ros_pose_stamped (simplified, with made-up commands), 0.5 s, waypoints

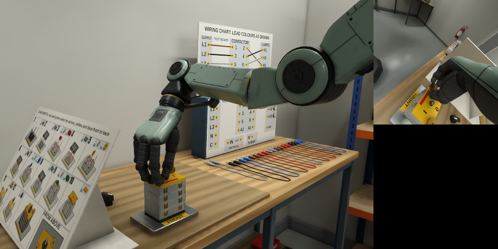R 598 315 143, 0 0 -100, -57 82 0, 19, tips 20 37 149, 31 76 150, 8 76 150, -13 48 80. Base. Camera -62 516 399, 91 -37 -19, -37 -93 2
pose: {position: {x: 0.5984, y: 0.3147, z: 0.1426}, orientation: {x: -0.301, y: 0.954, z: 0.002, w: 0.003}}
gripper: {position: 0.0195}
thumb: {thumb_x: 0.0198, thumb_y: 0.0372, thumb_z: 0.1489}
index: {index_x: 0.0312, index_y: 0.0757, index_z: 0.1495}
middle: {middle_x: 0.0079, middle_y: 0.0758, middle_z: 0.1499}
ring: {ring_x: -0.0135, ring_y: 0.0480, ring_z: 0.0795}
base: {forward: 0.0000, left: 0.0000, turn_left: 0.000}

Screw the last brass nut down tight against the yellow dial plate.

pose: {position: {x: 0.5976, y: 0.3139, z: 0.1424}, orientation: {x: -0.105, y: 0.994, z: -0.003, w: 0.001}}
gripper: {position: 0.0014}
thumb: {thumb_x: 0.0208, thumb_y: 0.0502, thumb_z: 0.1451}
index: {index_x: 0.0301, index_y: 0.0718, index_z: 0.1481}
middle: {middle_x: 0.0080, middle_y: 0.0695, middle_z: 0.1478}
ring: {ring_x: -0.0135, ring_y: 0.0485, ring_z: 0.0735}
base: {forward: 0.0002, left: 0.0000, turn_left: 0.000}
